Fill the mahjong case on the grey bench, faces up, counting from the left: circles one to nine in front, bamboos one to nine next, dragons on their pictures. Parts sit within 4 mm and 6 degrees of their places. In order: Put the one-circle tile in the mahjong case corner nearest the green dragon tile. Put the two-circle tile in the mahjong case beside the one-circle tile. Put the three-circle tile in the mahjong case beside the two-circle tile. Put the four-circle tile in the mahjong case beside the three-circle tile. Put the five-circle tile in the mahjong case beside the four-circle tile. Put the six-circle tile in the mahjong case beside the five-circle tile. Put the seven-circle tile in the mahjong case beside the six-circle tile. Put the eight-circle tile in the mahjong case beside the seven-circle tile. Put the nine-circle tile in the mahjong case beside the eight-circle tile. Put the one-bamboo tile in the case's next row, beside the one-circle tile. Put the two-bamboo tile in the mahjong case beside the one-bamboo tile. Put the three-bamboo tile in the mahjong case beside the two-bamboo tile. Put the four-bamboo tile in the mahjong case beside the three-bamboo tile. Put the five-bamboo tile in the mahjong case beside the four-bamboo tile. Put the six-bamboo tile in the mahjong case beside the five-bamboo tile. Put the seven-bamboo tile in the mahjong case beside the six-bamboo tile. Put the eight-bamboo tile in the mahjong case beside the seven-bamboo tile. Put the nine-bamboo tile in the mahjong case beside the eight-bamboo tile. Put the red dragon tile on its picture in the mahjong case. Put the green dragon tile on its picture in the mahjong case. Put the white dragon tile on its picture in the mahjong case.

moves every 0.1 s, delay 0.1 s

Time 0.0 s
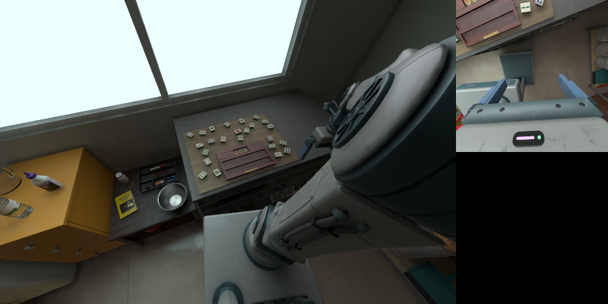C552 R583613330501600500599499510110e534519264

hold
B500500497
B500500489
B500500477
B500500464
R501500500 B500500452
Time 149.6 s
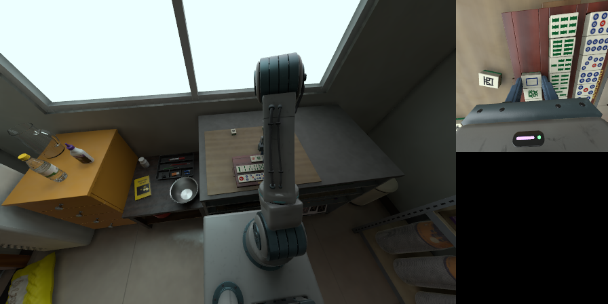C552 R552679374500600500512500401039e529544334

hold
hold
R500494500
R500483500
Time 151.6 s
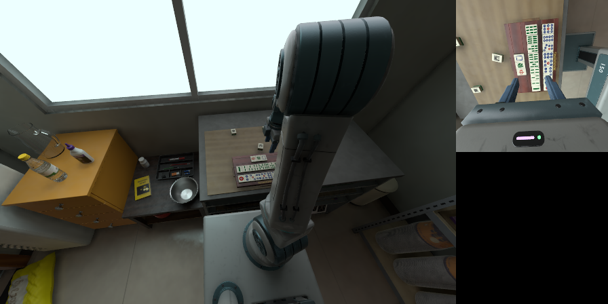C552 R550637362500600500512500401056e529523295

hold
hold
hold
hold
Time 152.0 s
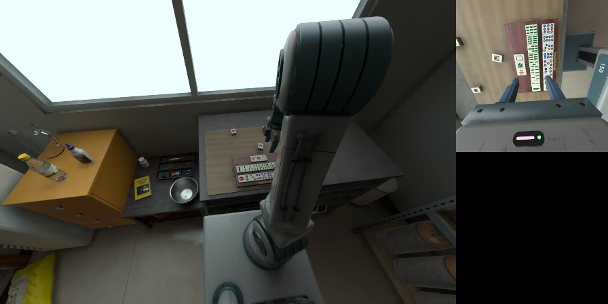C552 R550637362500600500512500401056e529523295

done
